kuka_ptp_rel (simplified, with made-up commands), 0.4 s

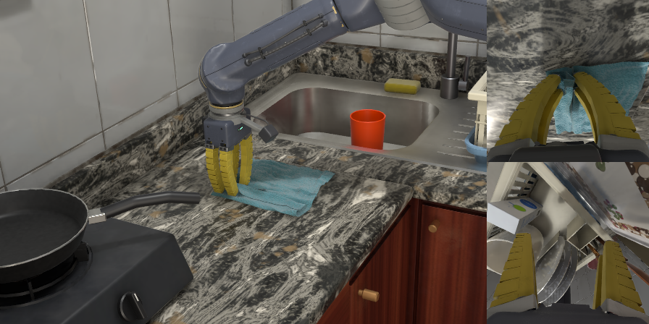R joints 98 12 -88 79 136 -117 108, 639 0 1133, 0 0 -100, -3 -100 0, 110. L joints 97 28 124 57 42 75 136, 522 767 922, 0 0 -100, 80 -60 0, 20. Camera -749 882 1575, 90 -10 -43, -14 -99 -6

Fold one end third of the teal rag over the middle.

L: PTP_REL {A1 -0.10, A2 -0.14, A3 -0.02, A4 0.03, A5 0.09, A6 -0.06, A7 0.13}
L: GRIP(10.7)
